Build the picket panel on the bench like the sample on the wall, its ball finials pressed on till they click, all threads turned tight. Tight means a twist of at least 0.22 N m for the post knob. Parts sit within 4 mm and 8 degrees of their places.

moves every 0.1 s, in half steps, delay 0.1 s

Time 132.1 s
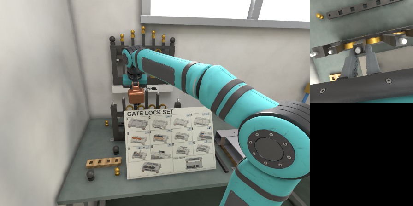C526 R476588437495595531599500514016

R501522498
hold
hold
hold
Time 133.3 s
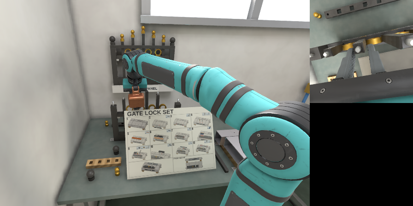C526 R476592437495595531599500514026

R501496498
R503474490
R506446480
R510420471500512504500
R514412464499526506500
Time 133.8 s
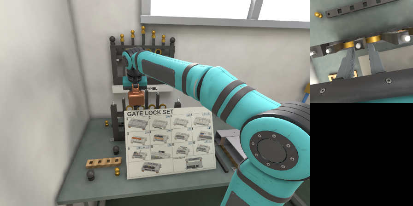C526 R476588436495595531599500514026

R524424463501548512500
R536446460502568514500
R550468460504582518500
R556484461506588519500
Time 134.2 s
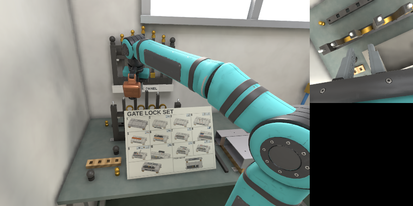C526 R480576430498595533599507486026

R559494463508590520500
R561498464511590519540
R561504464511590519540
R562506462512590520540
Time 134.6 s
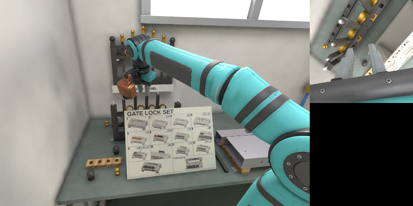C526 R489575424505593536579518441040

R562510462513588522525
R564510463513588522500
R563512465515588523500
R563512465515588523500
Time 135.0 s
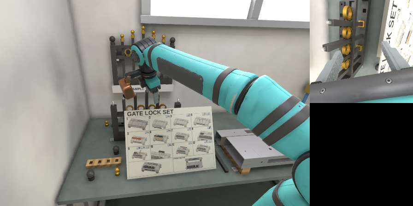C526 R499577418512592538538531413076

R561514464515588523500
R561514464515588523500
R558514465514588525500
R558514465514588525500
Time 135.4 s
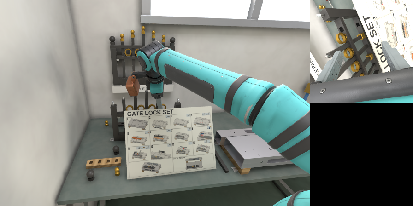C526 R509580413519591538488540409076

R558514466512588524500
R558514466512588524500
R556516466511590523500
R555518467511590522500
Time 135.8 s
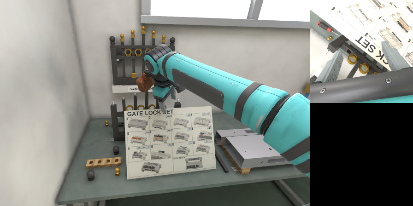C526 R518582408524591533441541430076

R555518467511590522500
R554520469511588522500
R552522468511588522500
R551524470512588520500
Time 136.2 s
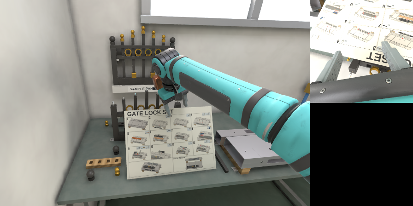C526 R527586403527593526411534471076

R553528471512590520500
R553530471513590518500
R552534473513590518500
R551536474513590518500
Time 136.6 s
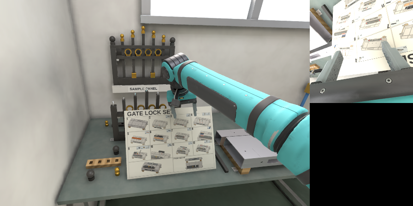C526 R536591398527594518405523521076

R551538474511590517500
R550540476511590517500
R552544477512590515500
R551546479513590514500
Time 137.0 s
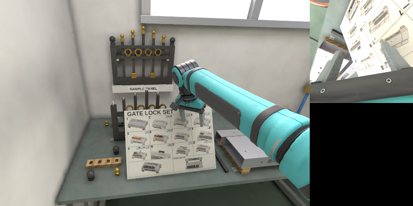C526 R544597395525596511426511566076

R552550477513590514500
R551550479513588514500
R553554480513588514500
R552554482513590514500
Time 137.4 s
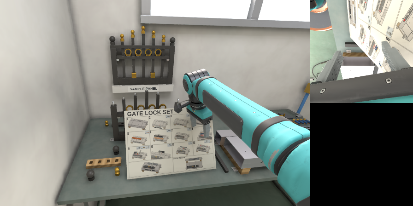C526 R552605391521597507467501594076

R552556482513590514500
R552558482512590513500
R552558482510590512500
R552560482509590513500
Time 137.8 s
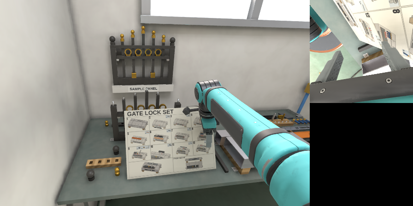C526 R561615388516599504517493598076

R552562482507592513500
R554562483507592513500
R553564484505592512500
R553564484505590512500
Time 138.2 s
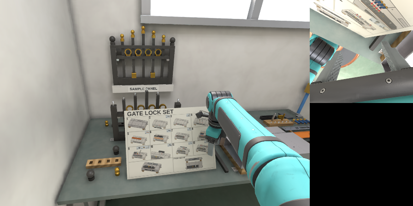C526 R569625386509600502564492576076

R551566483503588511500
R550566485501586512500
R545560487502576510500
R537552490500562509500
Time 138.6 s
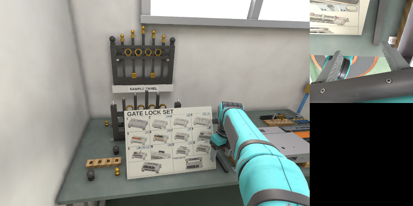C526 R577636383503600501593497536076

R524534492500540504500
R513518496499522502500
R505506498
hold
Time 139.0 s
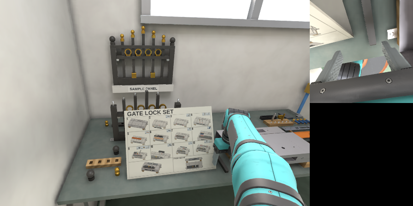C526 R581642382500600500599500513076

hold
R500522500
R502546501
R502560501
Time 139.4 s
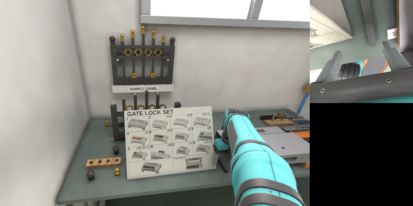C526 R581643382500600500599500513076

R502558501
R500544500
R500530500
R501516498
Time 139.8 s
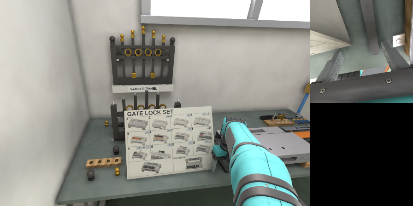C526 R581653382500600500599500513076

R503508499
hold
hold
hold
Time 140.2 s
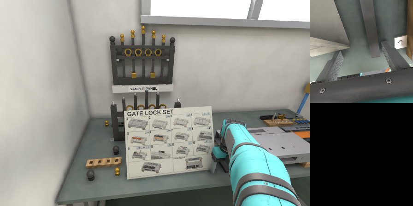C526 R581654382500600500599500513076

R500498500500500500460
R500498500500500500460
R500498500500500500460
R501500498500500500478
hold
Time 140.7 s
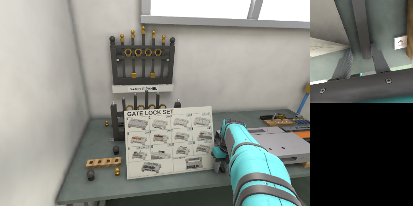C526 R581654382500600500599500513027

hold
R500498500500500500478
hold
hold
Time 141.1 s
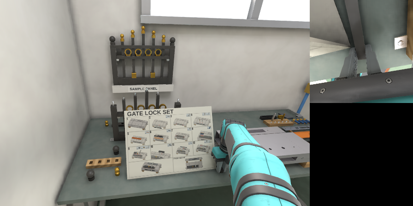C526 R581654382500600500599500513016

hold
R501492498
R501482498
R501468498
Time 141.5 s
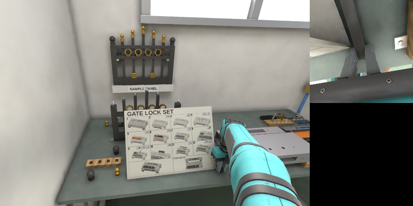C526 R581654382500600500599500513015

R503456499
R502456501
hold
R500484500
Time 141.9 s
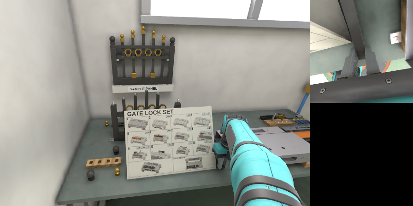C526 R581648382500600500599500513015

hold
hold
R501498498502500501500
hold
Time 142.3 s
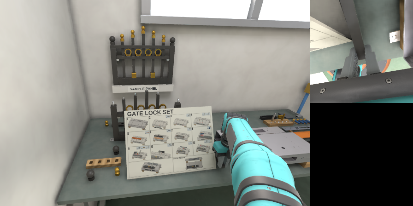C526 R581647382500600500599500513015

hold
R503476515502492501500
R507452535503482504500
R513430567504466505500
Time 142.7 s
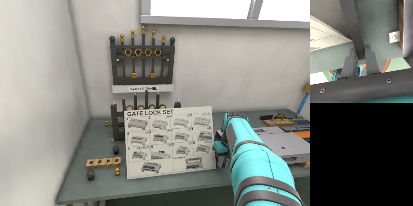C526 R581645383500600501599500514015

R518422592506454505500
R525422614508444506500
R530426625507440508500
R537432634507438508500
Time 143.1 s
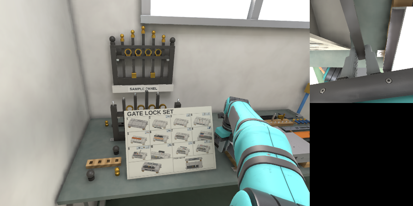C526 R584633398496600503592502539015

R546440638504438506500
R554454644502438505500
R562474646501438503500
R566506644500438500500
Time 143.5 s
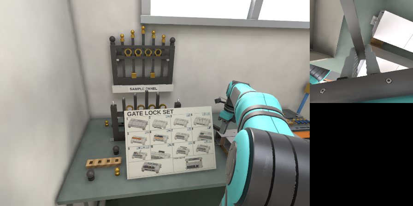C526 R591624421492600502572505569015

R565534636500438496500
R563564627501438494500
R559584618505440491500
R551592602506444492500
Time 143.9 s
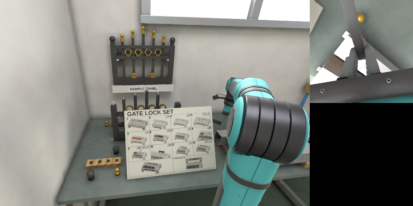C526 R602630443493600498544504590015

R542588584507452490500
R532574566505462491500
R523560548504472493500
R513548527503482495500
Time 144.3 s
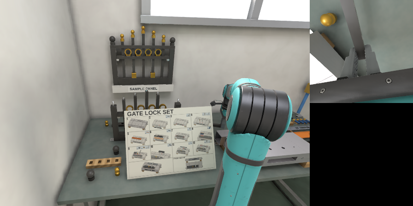C526 R609644457498600499519501598015

R507542513
R501534503503496499500
R498530499
R499524497
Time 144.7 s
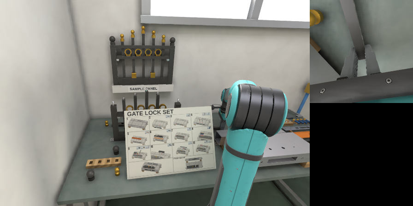C526 R611651460500600500512500599015

R499520497
R499512497
hold
hold
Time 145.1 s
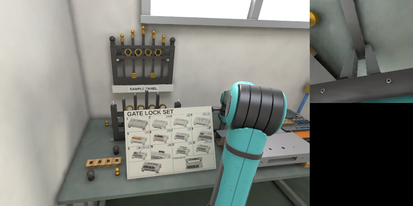C526 R611654460500600501512499599015

R499496497
hold
hold
hold
R499498497500500500510
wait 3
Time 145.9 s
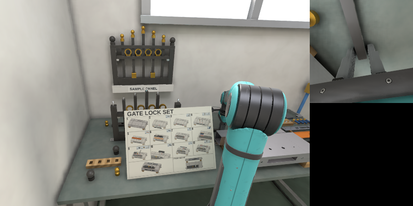C526 R610655460500600500512500599025

R499494497
R498478499
R493458501
R466450505
R430454509
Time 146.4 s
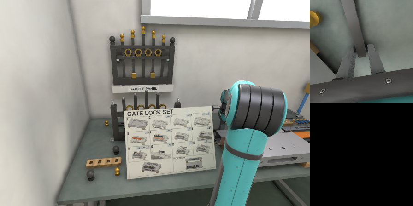C526 R610651460500600501512499599025

R391464512
R364470516
R349474515
R341480513500498500497
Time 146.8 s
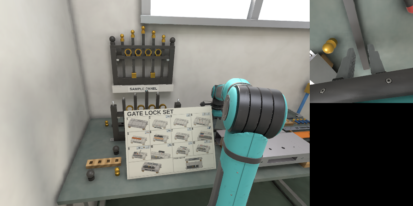C526 R593645463501600500512499599025

R342484514
R347486514
R368488513501500503500
R392490510
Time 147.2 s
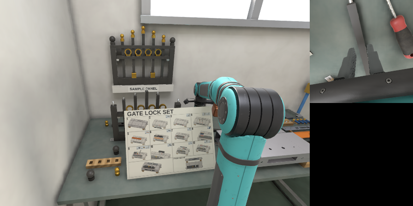C526 R568643466501600500512499599022

R429494507
hold
R487498500
hold
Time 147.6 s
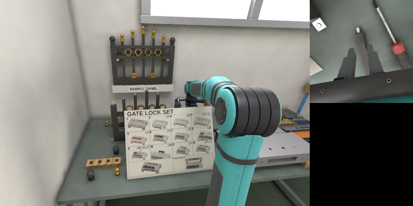C526 R557642467500600501512499599022

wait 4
R497496496
hold
hold
R499496497
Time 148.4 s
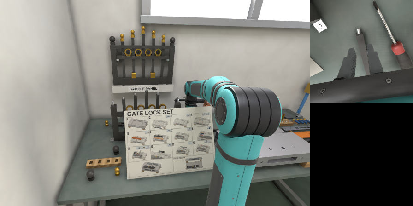C526 R556642467500600501512499599022

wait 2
R499524497
R499550497
R499564497
R501558498
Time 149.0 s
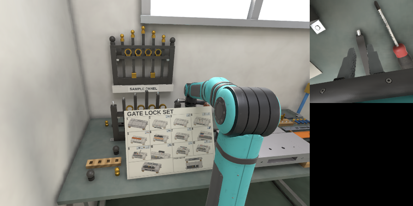C526 R556647467500600501512499599022

R501542498
R501528498
hold
hold
